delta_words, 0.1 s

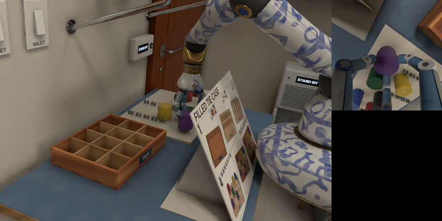R 118 427 1023, 1 100 0, -94 1 33, 49, tips 0 -33 145, 28 16 145, -28 16 145. Base. Camera 1337, 4 39 92, 100 -10 0

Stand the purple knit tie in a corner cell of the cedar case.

R left 4 up 37 near 12 tipaway 0 close 15t500523491i470483484m531482483 B500500500
